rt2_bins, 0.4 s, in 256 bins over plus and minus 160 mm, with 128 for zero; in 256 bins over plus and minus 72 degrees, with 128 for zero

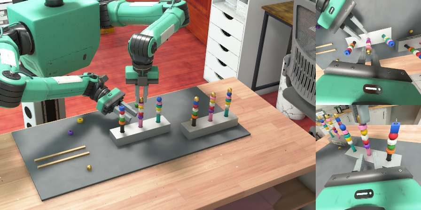R 575 -45 77, 92 22 -31, 24 -97 0, 27. L 619 -37 168, -1 0 -100, 64 77 0, 15. Camera 1613 -985 1035, -58 60 -54, 70 71 4

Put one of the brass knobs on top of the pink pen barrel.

0 148 133 121 128 128 128 192 128 128 128 128 128 184 185
